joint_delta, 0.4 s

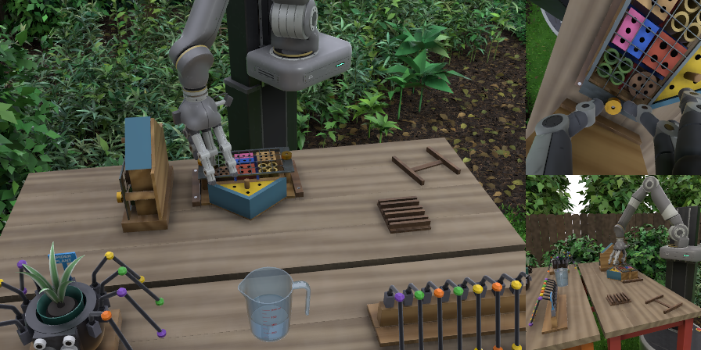R joints 64 25 -13 121 -1 40 -86, 174 -438 106, 0 0 -100, 99 -13 0, 32, tips 0 -28 175, 30 108 170, 0 26 178, -30 104 172. Torso joints 764. Base. Camera 1219 -1091 863, -64 53 -56, 65 76 -4

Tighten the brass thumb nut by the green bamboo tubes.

R609493625501408495076501t500499500i500515488m500501500r500520485 B500500500
